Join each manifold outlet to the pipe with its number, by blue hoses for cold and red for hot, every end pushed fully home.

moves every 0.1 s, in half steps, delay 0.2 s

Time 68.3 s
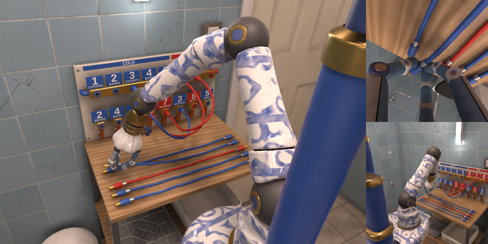C533 R457655423466594504522512403008t500474645i503501645m494501647e536544398

R488472535504562499500
R488476540503562498500
R489478544503564498500
R493480551505564497500
R498484557504562495500
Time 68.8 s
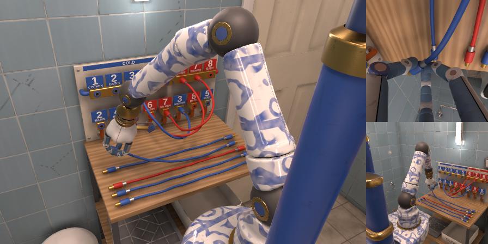C533 R454649433474594522470514406007t500475645i503501645m494501647e525540385

R501494569504562495500
R504502580504560495500
R504514577502544496500
R502520567502526499500
R501516540
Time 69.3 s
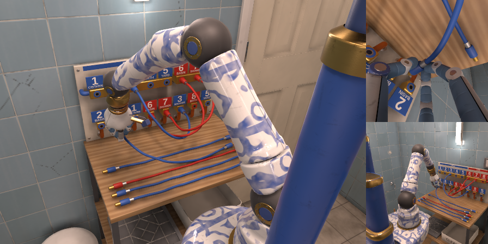C533 R455649454494594534426518436007t500475645i503501645m494501647e513547386

hold
Rt500526487i468483470m536482466
Rt500520491i474486478m530485475
R498500501t500523489i471484474m533483471
R491494511499502498500t500527486i468483468m536481465
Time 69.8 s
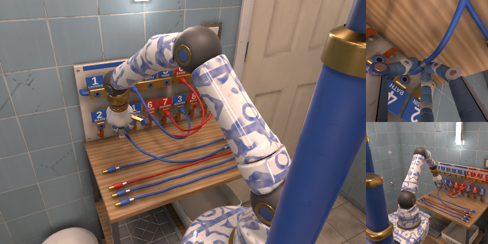C533 R455650457494594535424519438008t500474645i503501645m494501647e511550389

R482490520i467482467m537481464
R482494520497502499500
R489496515
R495498513
R496500512
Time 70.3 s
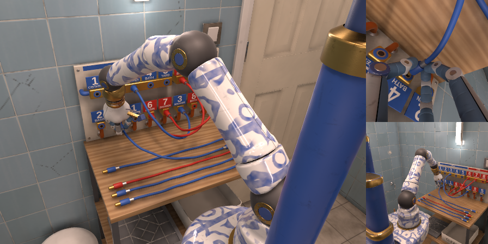C533 R452649461496594533423518438007t500475645i503501645m494501647e509553392

R495500513
R492500517
R490498521t500531483i464480461m540479457
R491500523t500534479i461479454m542478450
R488498528t500538475i459478447m544477443
